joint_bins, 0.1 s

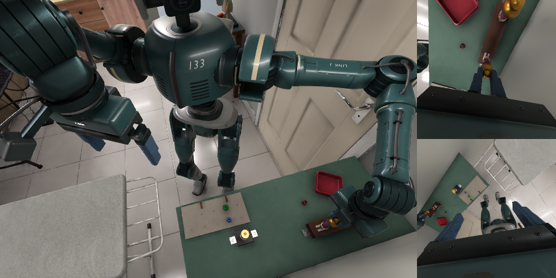R joints 136 4 -104 70 -44 98 -117, 415 24 1321, 0 0 -100, 0 -100 0, 110. L joints 74 97 -85 104 89 -78 -44, 329 523 994, 1 0 -100, 78 62 1, 17. Torso joints 480. Base. Camera 538 243 1609, -52 -22 -82, -29 96 -8

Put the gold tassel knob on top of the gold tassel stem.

128 128 128 128 128 128 128 255 126 128 130 127 130 128 80 0 128 128 128 128
